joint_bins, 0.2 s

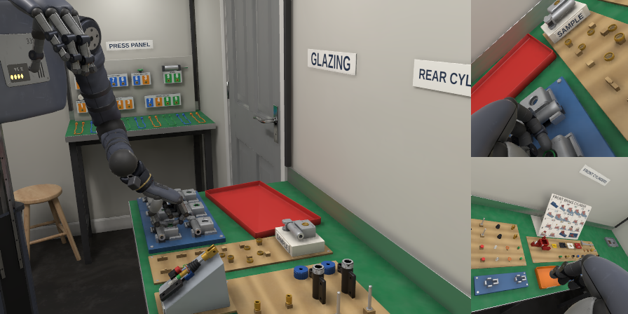R joints 98 59 -66 126 78 -97 63, 460 -217 511, 0 0 -100, 100 0 0, 96, tips 15 -12 123, 21 106 124, 4 106 125, -13 107 122, -28 104 102. L joints -10 27 -40 115 -25 -88 88, 348 205 35, 2 2 -100, -75 -66 -3, 3, tips 18 -32 106, 18 -58 108, 6 -43 73, -10 -40 65, -21 -39 59. Torso joints 874. Base. Camera 1046 -774 566, -43 86 -27, 90 44 -3

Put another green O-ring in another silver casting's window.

128 128 128 128 128 128 128 255 128 128 128 128 128 128 128 128 128 128 128 128 128 128 128 129 129 127 131 129 125 128 26 128 131 129 128 124 128 128 128 128 128 128 128 128 128 128 129 128 128 128
